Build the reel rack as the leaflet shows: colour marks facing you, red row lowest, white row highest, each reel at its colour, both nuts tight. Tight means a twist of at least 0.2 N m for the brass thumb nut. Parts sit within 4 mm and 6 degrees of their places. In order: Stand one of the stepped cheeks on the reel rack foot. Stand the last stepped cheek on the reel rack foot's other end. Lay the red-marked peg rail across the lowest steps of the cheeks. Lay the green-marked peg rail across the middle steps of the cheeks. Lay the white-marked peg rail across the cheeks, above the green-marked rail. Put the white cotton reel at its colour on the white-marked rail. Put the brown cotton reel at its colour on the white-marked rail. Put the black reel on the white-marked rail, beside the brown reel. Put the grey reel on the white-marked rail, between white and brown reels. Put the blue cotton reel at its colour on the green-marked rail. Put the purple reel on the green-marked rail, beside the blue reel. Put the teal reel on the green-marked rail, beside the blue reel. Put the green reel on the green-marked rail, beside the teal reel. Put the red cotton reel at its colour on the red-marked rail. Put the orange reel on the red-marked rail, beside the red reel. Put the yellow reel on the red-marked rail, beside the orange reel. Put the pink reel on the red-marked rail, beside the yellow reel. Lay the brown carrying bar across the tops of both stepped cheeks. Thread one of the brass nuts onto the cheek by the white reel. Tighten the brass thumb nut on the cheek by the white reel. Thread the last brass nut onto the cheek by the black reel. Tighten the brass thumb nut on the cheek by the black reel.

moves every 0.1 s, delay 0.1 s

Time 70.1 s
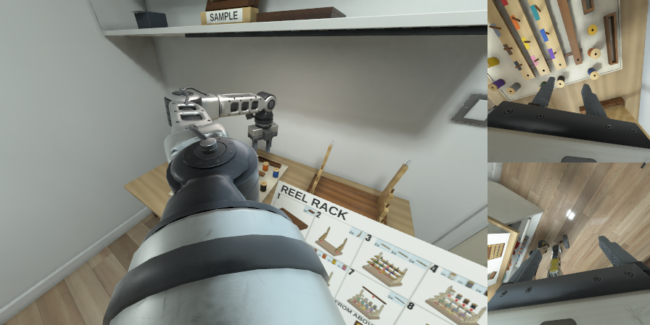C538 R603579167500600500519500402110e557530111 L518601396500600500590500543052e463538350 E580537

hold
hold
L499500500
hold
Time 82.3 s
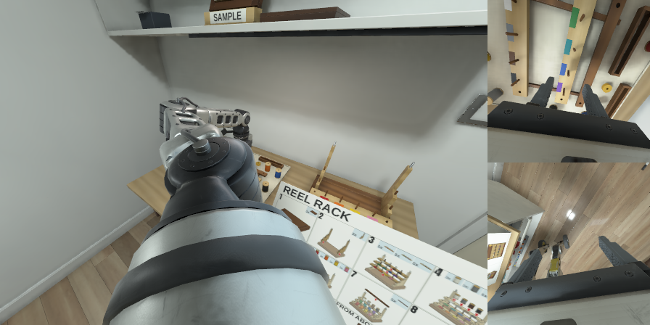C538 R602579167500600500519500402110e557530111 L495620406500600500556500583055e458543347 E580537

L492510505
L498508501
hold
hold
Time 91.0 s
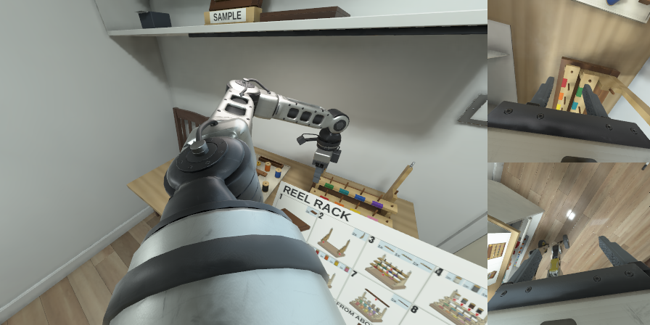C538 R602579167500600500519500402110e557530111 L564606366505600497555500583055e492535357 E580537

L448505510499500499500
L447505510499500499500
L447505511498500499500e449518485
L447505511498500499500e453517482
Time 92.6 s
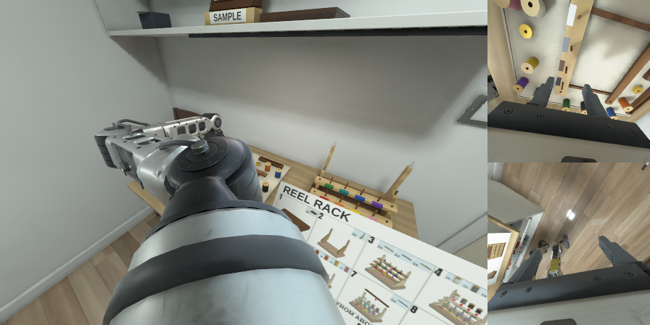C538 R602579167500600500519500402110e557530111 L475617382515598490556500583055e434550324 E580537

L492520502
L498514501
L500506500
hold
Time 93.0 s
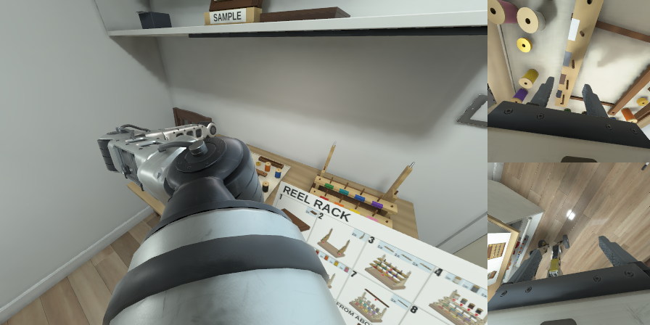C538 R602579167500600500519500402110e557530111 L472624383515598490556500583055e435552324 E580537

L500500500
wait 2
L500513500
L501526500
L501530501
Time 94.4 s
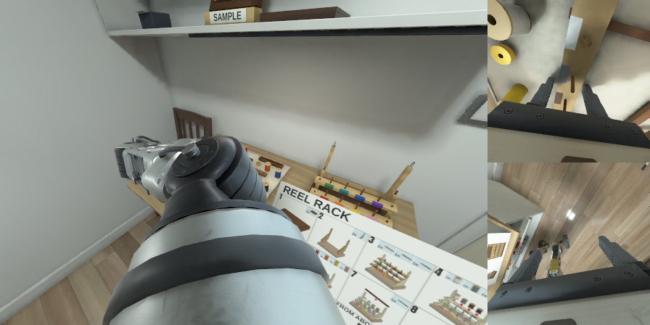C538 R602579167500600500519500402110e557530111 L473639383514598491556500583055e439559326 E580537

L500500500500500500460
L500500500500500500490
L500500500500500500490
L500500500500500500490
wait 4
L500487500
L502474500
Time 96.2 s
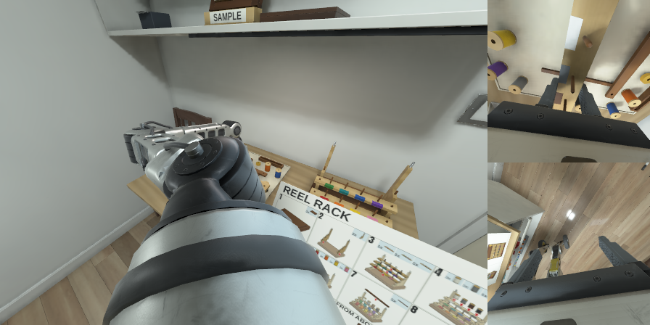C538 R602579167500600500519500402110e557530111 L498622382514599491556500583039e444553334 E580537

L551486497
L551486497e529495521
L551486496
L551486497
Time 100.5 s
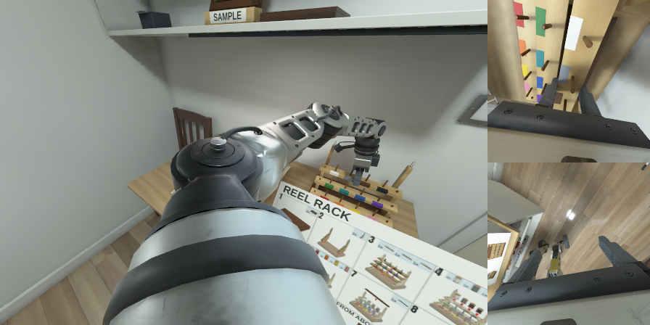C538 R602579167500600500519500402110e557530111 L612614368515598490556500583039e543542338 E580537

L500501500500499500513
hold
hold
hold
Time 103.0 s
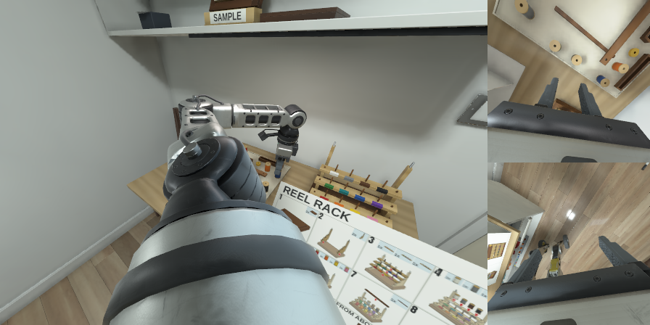C538 R602579167500600500519500402110e557530111 L530605373489599503521500598040e467543351 E580537

L447506503501493506500e466509481
L447506504501493506500e469508480
L447507504500493506500e470504479
L446507503500493506500e473502479
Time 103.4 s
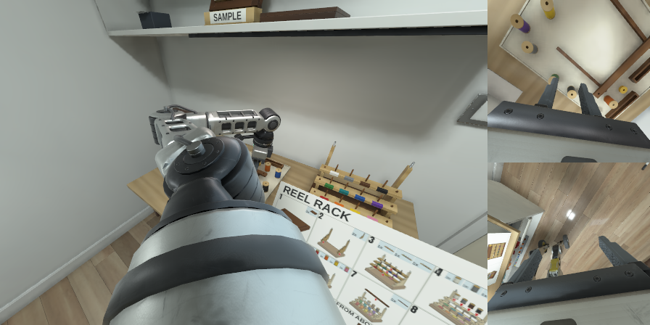C538 R602579167500600500519500402110e557530111 L506607374480598502510500600040e452547342 E580537

L446506503500492506500
L447506503500492506500
L447506503500493506500
L446506503500493506500e482496481
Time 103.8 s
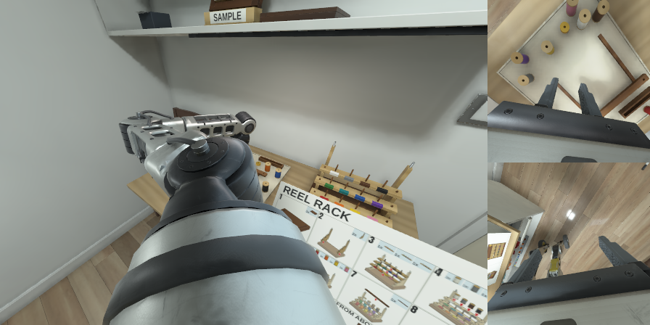C538 R602579167500600500519500402110e557530111 L482610375472596499498500600040e441547333 E580537

L446506503500493506500e484499481
L447507503500493506500e487497484
L449508503500493506500e490489489
L453510503499494505500e494486494
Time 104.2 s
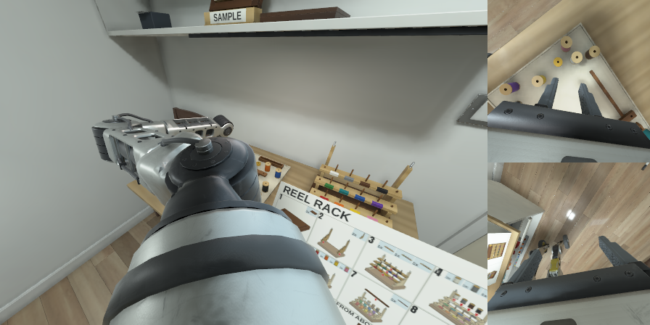C538 R602579167500600500519500402110e557530111 L459613376464593495488500599040e434545325 E580537

L467516502499496504500
L482522501500497502500
L494520501
L498513500
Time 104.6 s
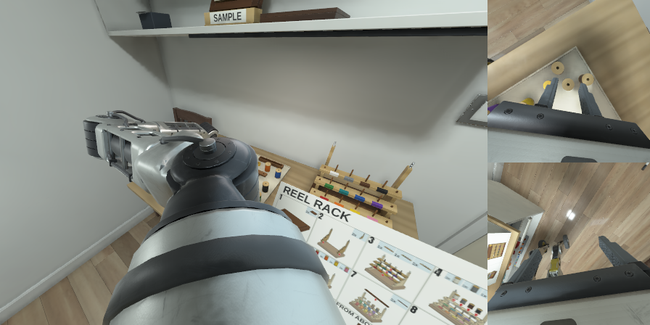C538 R602580167500600500519500402110e557530111 L443621377459591491480501598040e433544324 E580537

L500506500
hold
hold
hold
hold
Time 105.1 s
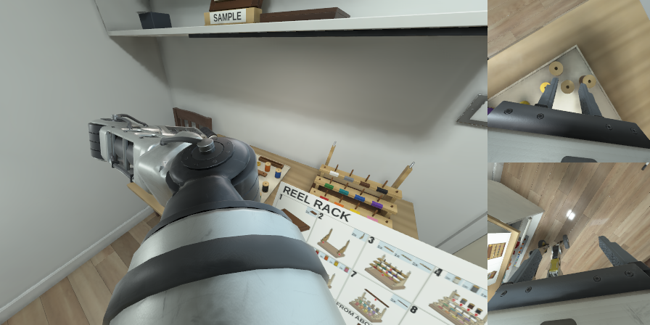C538 R602579167500600500519500402110e557530111 L443624377459591492480500598040e433545324 E580537

L501509500
L502518501500501501500
L501521501
L500519501
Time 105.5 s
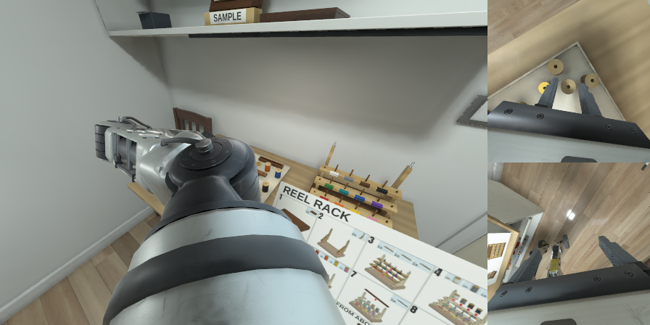C538 R602579167500600500519500402110e557530111 L444629377458590492481500598040e434546325 E580537

L500514500
L501508500
L500504500
L500501500
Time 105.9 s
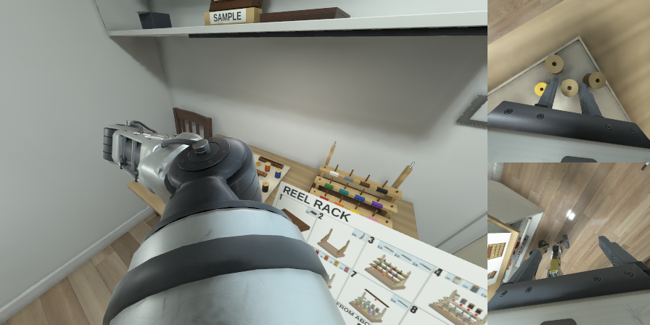C538 R602579167500600500519500402110e557530111 L444634377458590492481500598040e436549326 E580537

hold
L500499500500500500460
hold
hold
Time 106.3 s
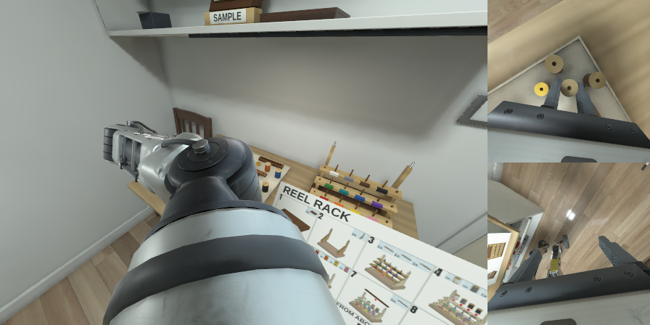C538 R602579167500600500519500402110e557530111 L444634377458590492481500598028e436549326 E580537

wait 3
L502490500500501500500
L507481500500503500500
L517482500500507500500
L527487500500511500500
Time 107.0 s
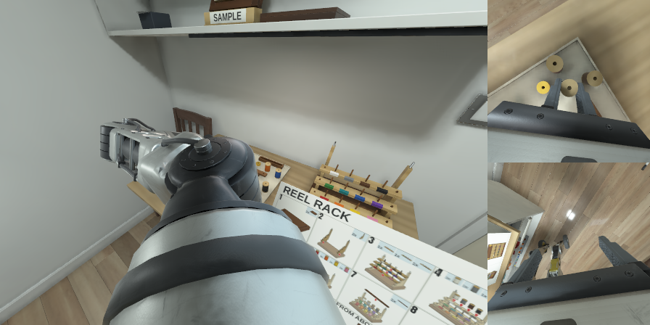C538 R602579167500600500519500402110e557530111 L445630377458591493483500599028e435547326 E580537

L537489501500515500500e506498508
L544488502500518500500
L547487502500519500500
L547488501500519500500
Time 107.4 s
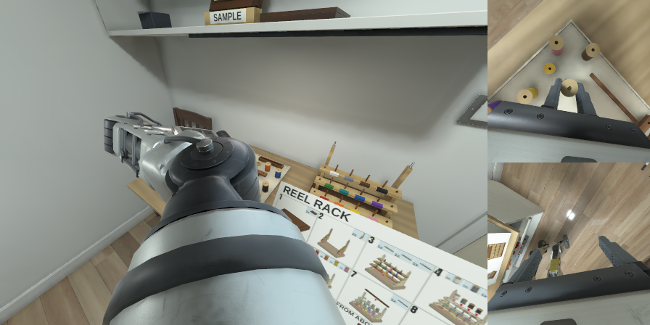C538 R602579167500600500519500402110e557530111 L460624378458591503505500600028e437545329 E580537

L547488501500519500500
L547488501500519500500e518499517
L548488501499519500500
L548487501499519500500
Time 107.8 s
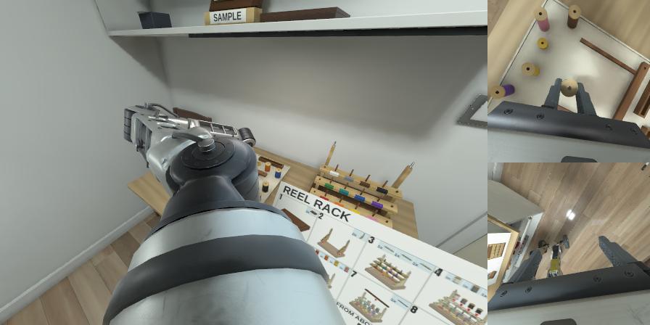C538 R602579167500600500519500402110e557530111 L481619379460590515534499594028e445543337 E580537

L547487501500519500500
L547488501500518500500
L548488501500519500500e528499516
L548488501500519499500e527499514
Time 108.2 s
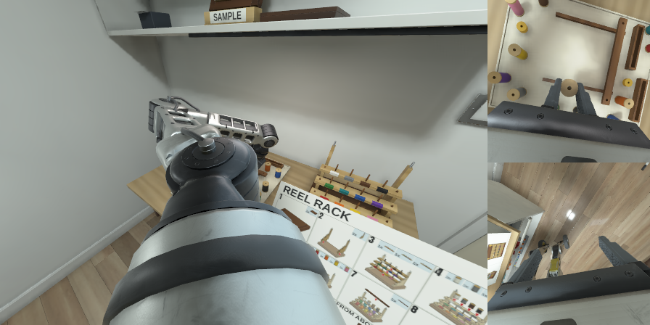C538 R602579167500600500519500402110e557530111 L502613380465590525559500581028e455541346 E580537

L548488500500519499500e528497513
L548487500500519500500e529497512
L548487501500519500500
L548488501500519500500
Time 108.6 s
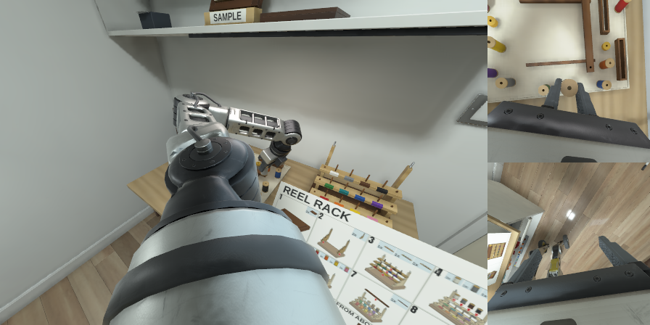C538 R602579167500600500519500402110e557530111 L523608380474590534580500560028e468540352 E580537

L548488500500519500500
L548487500500519499500
L549487500500519499500
L549488499500519500500
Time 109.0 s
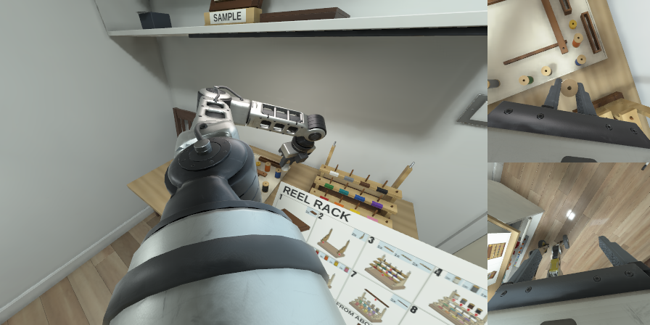C538 R602580167500600500519500402110e557530111 L544602381485591540594500535028e482537356 E580537

L549487499501519500500
L549487499501519499500
L548487499500519499500
L548488499500519500500
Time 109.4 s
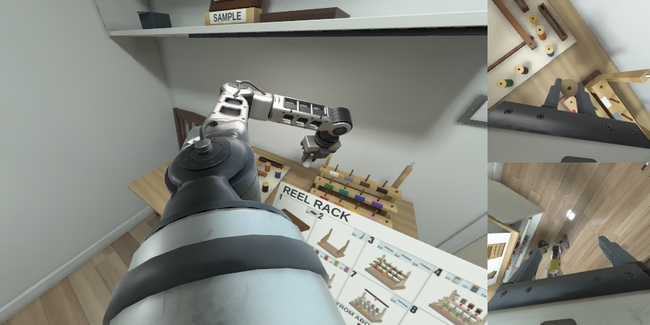C538 R602580167500600500519500402110e557530111 L566597381497590543600500507028e496534357 E580537

L548488499500519500500e530492495
L545489499500518500500e530492494
Re500503500 L538492500501515499500e524494494
L529497499501512499500e520496494
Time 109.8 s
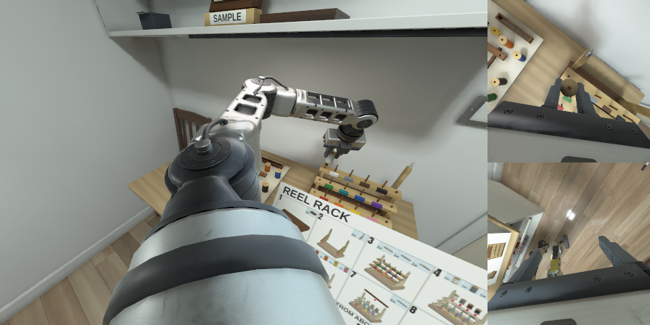C538 R602580167500600500519500402110e557530111 L587592381509591541598500478028e510532355 E580537

L516503499500507500500e512499496
L506507500e504503499
Le501502500
L499503500
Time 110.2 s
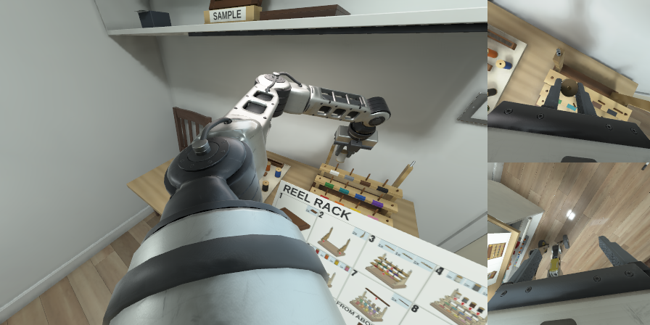C538 R602580167500600500519500402110e557530111 L595593381514590540594500467028e516531353 E580537

hold
hold
hold
hold
hold
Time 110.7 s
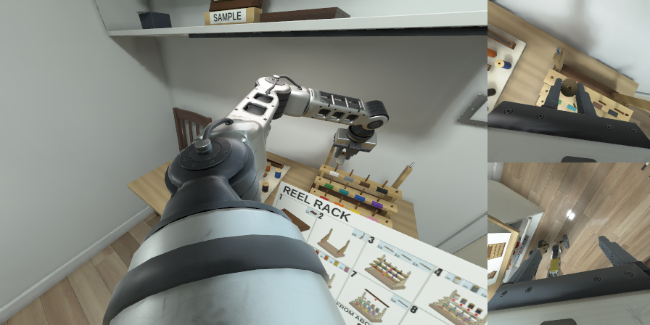C538 R602579167500600500519500402110e557530111 L595593380514590540595500467028e516531353 E580537

L500505501
L499510501
L499512500
L500511500
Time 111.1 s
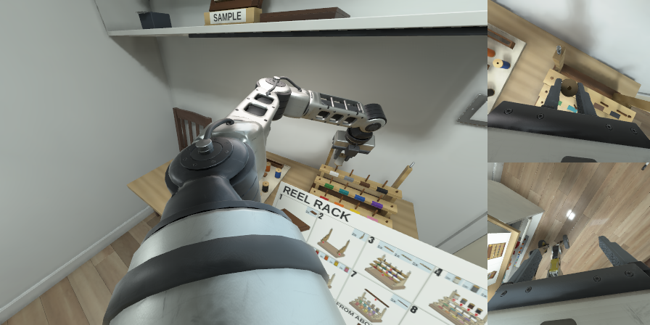C538 R602579167500600500519500402110e557530111 L595596381514590540595500468028e516532353 E580537

L500514500
L500518500
L500516500
L500512500
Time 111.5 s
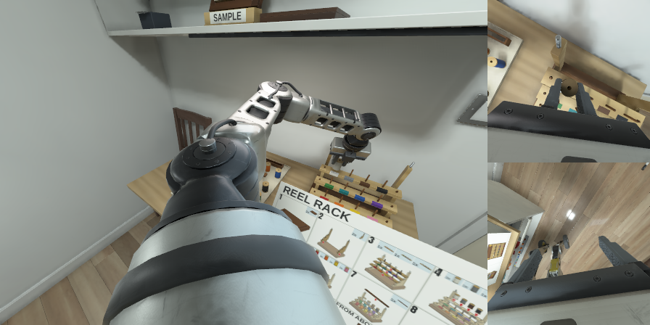C538 R602579167500600500519500402110e557530111 L595602381514590541595500467028e517534353 E580537

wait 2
L500502500
hold
L500502500499500500512
hold
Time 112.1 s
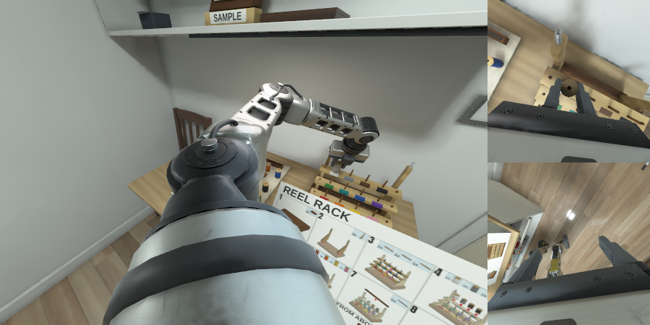C538 R602579167500600500519500402110e557530111 L595604381514590541595500467028e518535353 E580537

hold
hold
L500497500
L500486500
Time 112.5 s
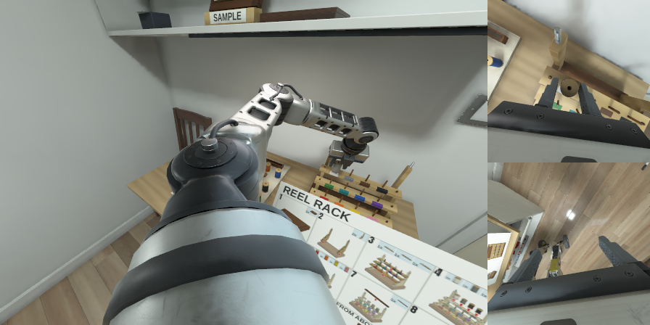C538 R602579167500600500519500402110e557530111 L595605381514591540595500467040e518535353 E580537

L499474500500501500500
L493469500500503500500
L486472501500505500506
L475485502499508501500
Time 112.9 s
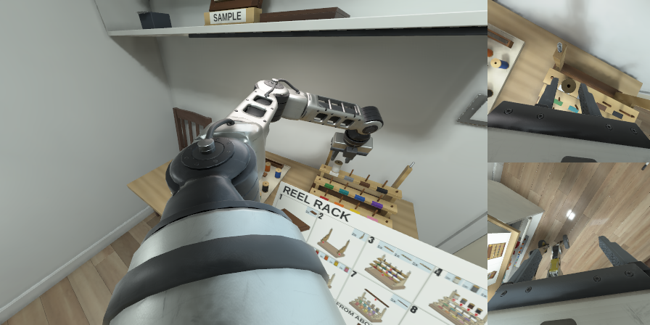C538 R602579167500600500519500402110e557530111 L593595381515591540594500466040e514533354 E580537

L465499502499512501500
L456508503499515501500
L451510504499516501500
L449510503498517501500
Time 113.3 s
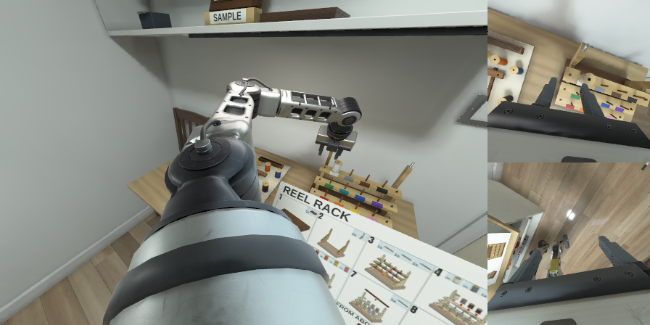C538 R602579167500600500519500402110e557530111 L579593381520591536587500450046e496534357 E580537

L448511502498518501500e442513491
L448511503499518501500e444516486
L448511503499518502500e447516482
L448511503498518502500
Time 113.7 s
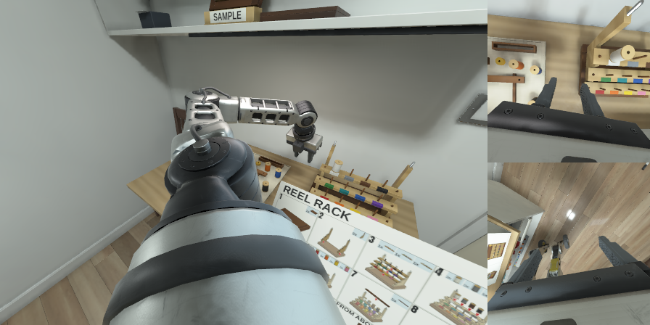C538 R602579167500600500519500402110e557530111 L556597382528592527570500429046e471540353 E580537

L448511503498517502500
L448510502499517502500
L448510503500518502500e464507474
L447511503500518502500e469508474
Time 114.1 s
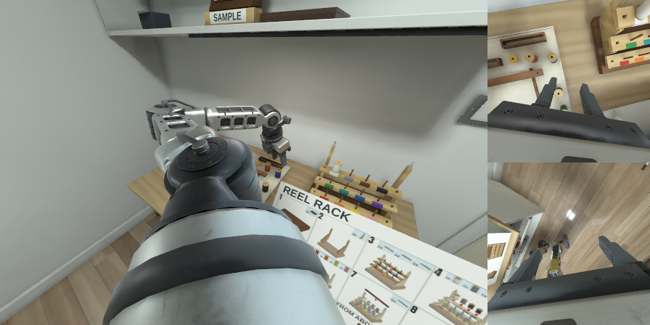C538 R602579167500600500519500402110e557530111 L530602383532593516546500411046e447545339 E580537

L447511503499518502500e473506475
L447510503499518502500e477502477
L448510503500518502500e481502479
L447510503500518502500e485504481
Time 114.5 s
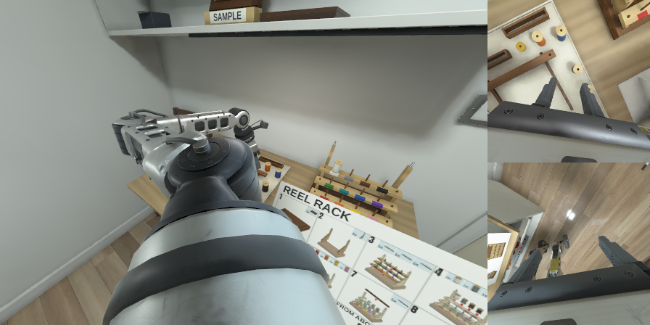C538 R602579167500600500519500402110e557530111 L510606384533594508524500403046e439546331 E580537

L447511503500518502500e488503484
L447511503500518502500e491503487
L447510503500518502500
L447510503501518502500
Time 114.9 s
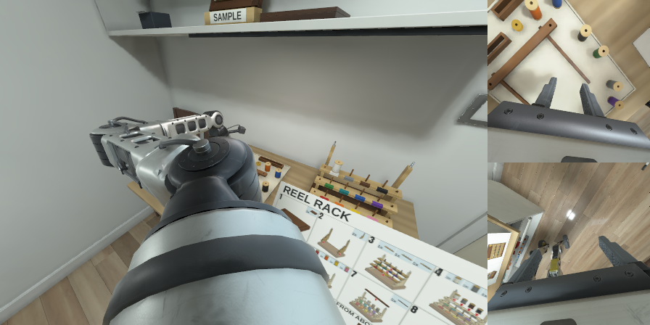C538 R602579167500600500519500402110e557530111 L487611385531595499498500400046e433548323 E580537

L446511503501518502500
L446510503501518502500
L447510504501518502500
L448510504501518502500
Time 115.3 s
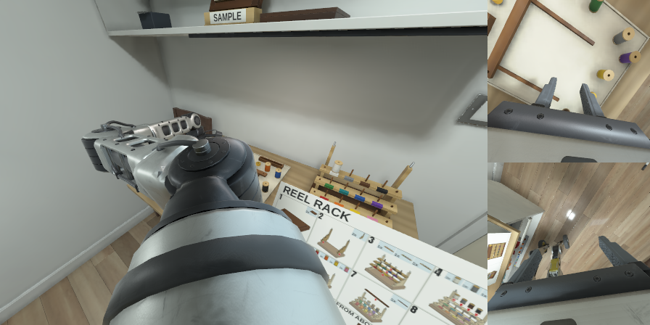C538 R602579167500600500519500402110e557530111 L463615385528596492471500404046e432548321 E580537

L451510503501517502500
L459511503501514502500
L470512502501511502500
L484511502
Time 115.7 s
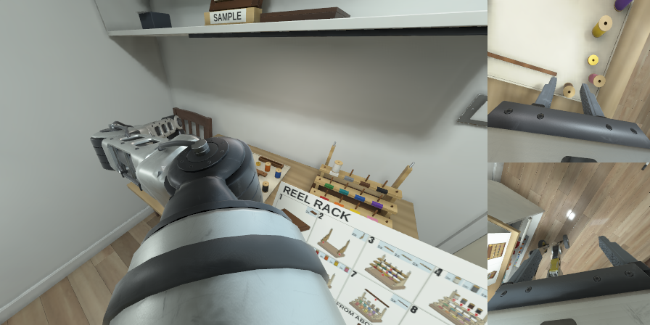C538 R602579167500600500519500402110e557530111 L442620386524596486449500414046e434550324 E580537

L494510501500502501500
L499506500
hold
hold
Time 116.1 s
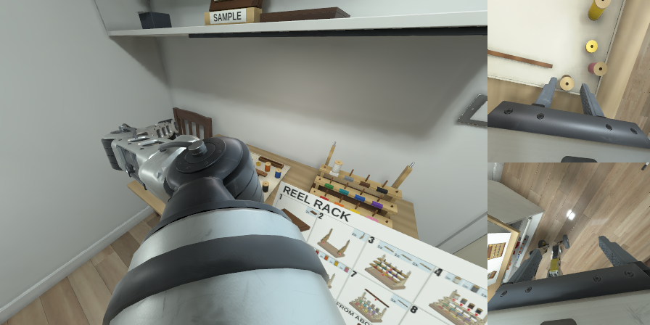C538 R602579167500600500519500402110e557530111 L438624386522596485444500417046e436552326 E580537

hold
hold
L500509501
L500518501
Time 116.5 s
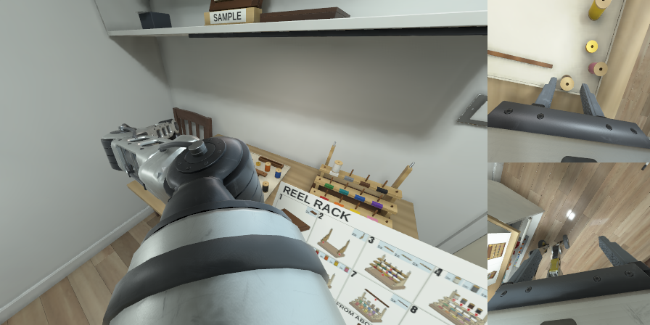C538 R602579167500600500519500402110e557530111 L438625387522597485444500417046e437552326 E580537

L500521501
L500519501
L500514500
L500508500
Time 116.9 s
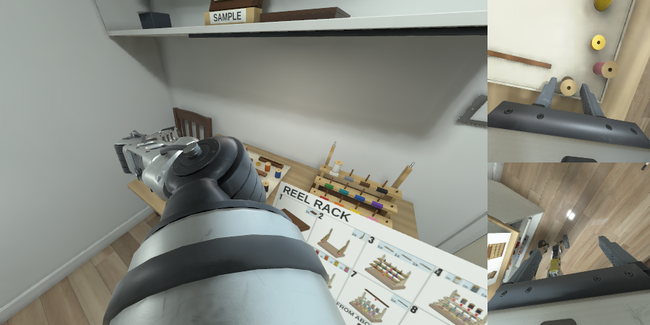C538 R602579167500600500519500402110e557530111 L438633387522596485444500417046e439556328 E580537

L500504500
L500501500
hold
L500500500501500500460
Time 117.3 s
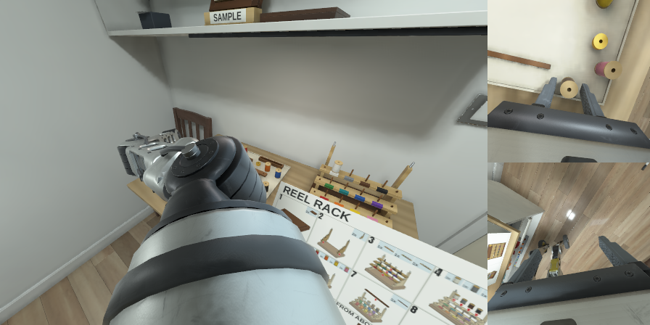C538 R602579167500600500519500402110e557530111 L438634387522597485444500417046e440558328 E580537

L500500500501500500460
L499500500500500500466
hold
hold
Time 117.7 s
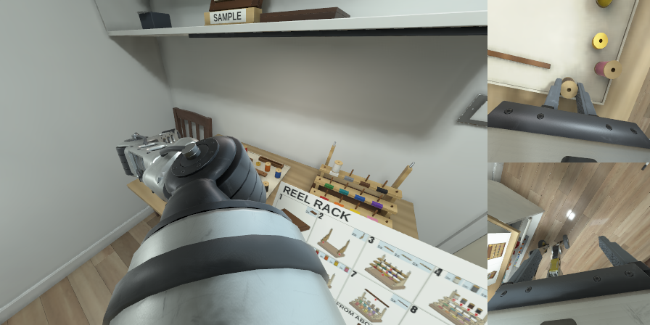C538 R602579167500600500519500402110e557530111 L437634387522597486444500417027e440558328 E580537

hold
L503490500
L506481499500499500500
L515482497500496500500
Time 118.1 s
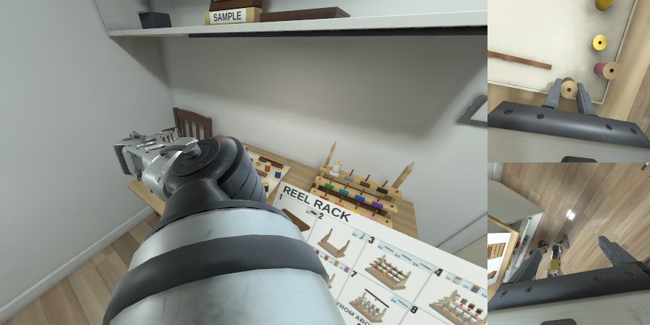C538 R602579167500600500519500402110e557530111 L438631387521597486444500417027e439557327 E580537

L527487496500493500500
L540489495500490500500
L547488493500488500500
L551487492499487499500
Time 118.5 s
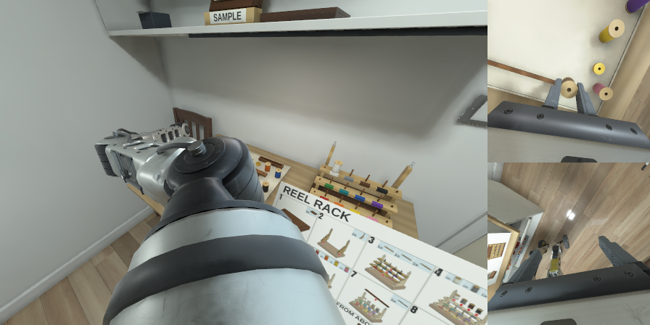C538 R602579167500600500519500402110e557530111 L452626385522597489455500411027e434553323 E580537

L552487493499487499500
L552488493500487499500
L551488493500487499500
L551487493500487500500
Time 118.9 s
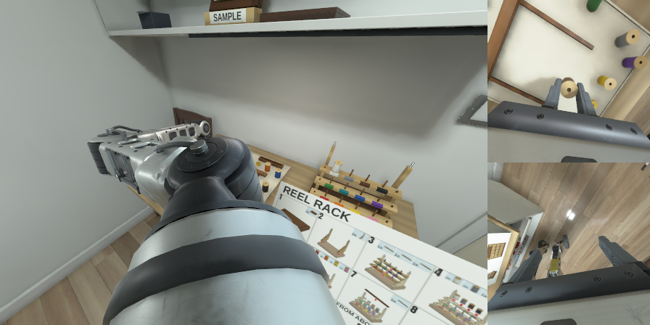C538 R602579167500600500519500402110e557530111 L475620382525597494473500404027e433551321 E580537

L552487493499487500500
L552487493499487499500
L551487493500487499500
L551487493500487500500e516499519
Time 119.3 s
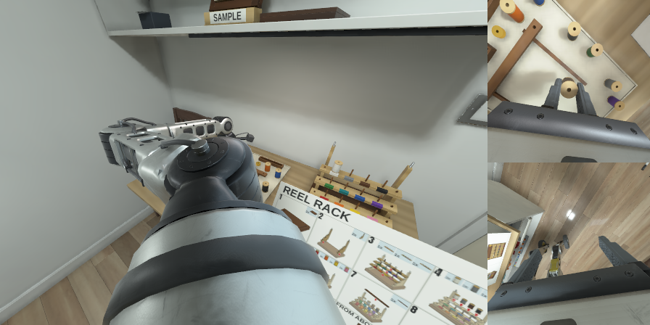C538 R602579167500600500519500402110e557530111 L497614380526597498492500400027e436549326 E580537

L551487493500487500500
L551488493500487499500
L551488493500487499500
L551487493500487500500e531497525
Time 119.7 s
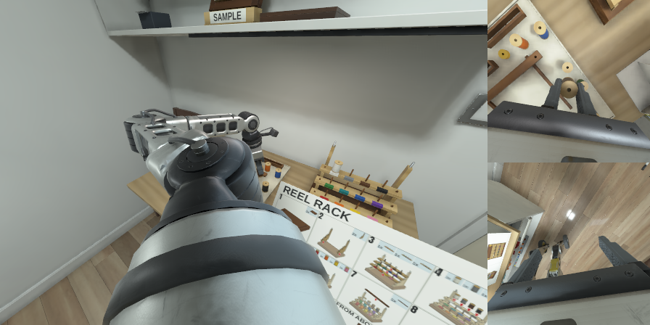C538 R602579167500600500519500402110e557530111 L520609377526597503512500401027e444547336 E580537

L551487493500487500500
L551487493500487499500
L551487493500487499500
L551487493500487500500
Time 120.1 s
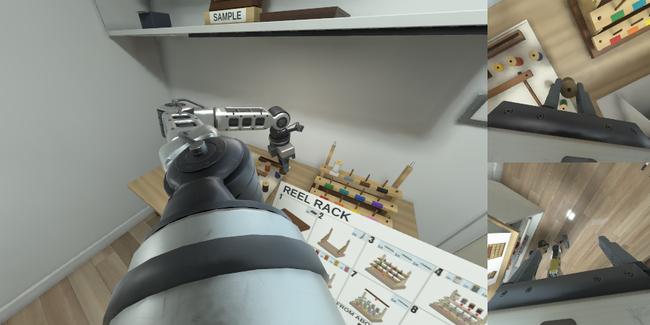C538 R602579167500600500519500402110e557530111 L542603374525597508531500405027e458544347 E580537

L551487493500487500500
L550487493500486500500
L550487493500486499500
L551487493500487499500
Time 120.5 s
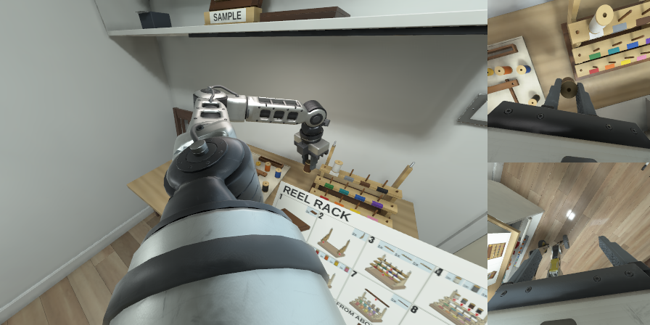C538 R602579167500600500519500402110e557530111 L565597372522597513549500413027e479538355 E580537

L551487493500488500500e553483500
L550487493500487500500
L551486493500487499500
L550488492500487499500
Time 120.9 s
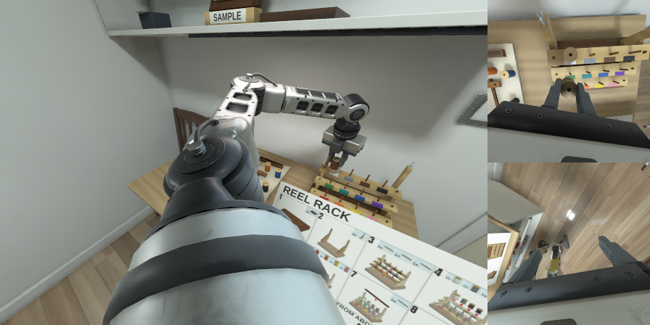C538 R602579167500600500519500402110e557530111 L587592369519597517566500425027e502531356 E580537

L550488492500487499500
L549488493500488500500
L546492493501489500500
L534504495501492500500e538500477
